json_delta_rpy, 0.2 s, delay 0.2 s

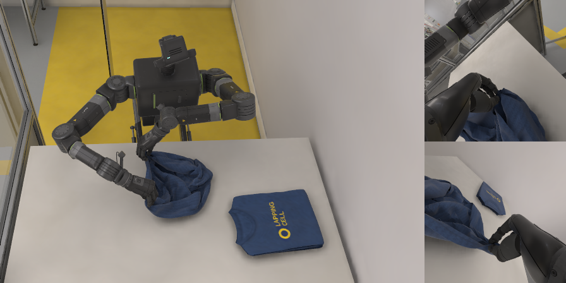R 592 -144 937, 16 21 -96, 25 94 25, 0, tips 15 33 124, 21 47 124, 8 49 126, -13 47 122, -27 49 110. L 365 -123 936, 7 10 -99, -4 99 9, 1, tips 15 -51 122, 21 -69 125, 5 -65 126, -13 -62 121, -28 -64 109. Base. Camera 1592 -225 2465, -62 19 -76, 21 98 8

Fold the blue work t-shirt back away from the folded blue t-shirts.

{"right": {"position": {"x": -2.7, "y": -27.3, "z": -21.0}, "rotation": {"roll": -0.6, "pitch": 0.6, "yaw": 1.3}}, "left": {"position": {"x": -2.7, "y": -26.6, "z": -20.8}, "rotation": {"roll": 0.3, "pitch": 0.3, "yaw": 0.0}, "grip": 0.00}}
